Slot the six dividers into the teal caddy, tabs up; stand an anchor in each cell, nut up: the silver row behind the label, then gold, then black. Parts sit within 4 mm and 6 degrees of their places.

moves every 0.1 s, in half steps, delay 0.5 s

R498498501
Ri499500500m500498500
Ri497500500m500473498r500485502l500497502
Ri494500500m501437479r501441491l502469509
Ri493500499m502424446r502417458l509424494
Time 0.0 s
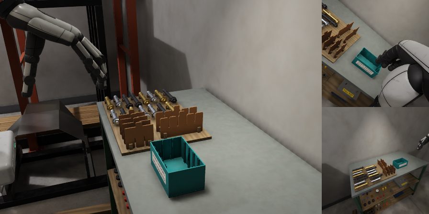C524 R442558411500600500592500539136t521485675i530648677m506649678r482650673l460647646e338511460

Rm503447440r503432425l510415454
Rm502479458r502470436l506448436
Rm501496485l501487452
Rm500499491r501500492l500501482
Rr501500497l501500497
R500494500l501500497
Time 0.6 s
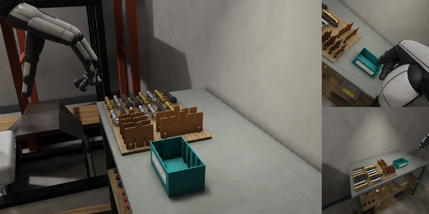C524 R441558411500600500592500539103t521484675i523645677m507572638r484572645l467586649e338511460

R500480500l501500497e500482500
R498466501m500500499e500464500
R498460501l501501498e498458501
R498468501e498464501
R498480501l500501499e500478500
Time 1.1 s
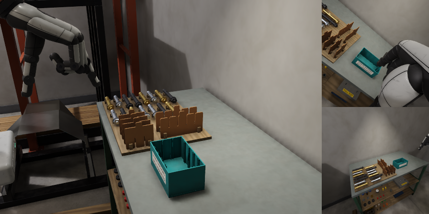C524 R441558411500600500592500539097t521484675i522643678m509562607r486557595l470554589e338511460

hold
hold
hold
hold
hold
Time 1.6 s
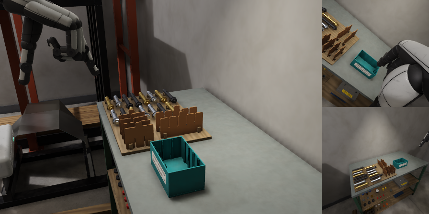C524 R441550411500600500592500539097t521484675i522643678m509562605r486557594l470555585e338502460

B503495500
B508483500
B515468500
R506504495 B519458500
B521455500
B520459500
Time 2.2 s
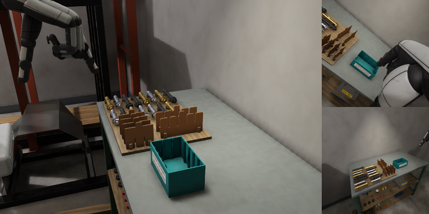C524 R441549411500600500592500540097t521484675i522643678m509562605r486557594l470555585e338502460

B516467500
B509480500
hold
hold
hold
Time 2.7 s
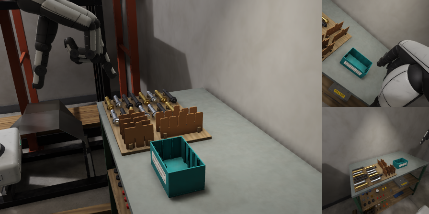C524 R458550396500600500592500539097t521484675i522643678m509562605r486557594l470555585e356502444

hold
hold
hold
hold
R505506516500506500500t500505501i500497500
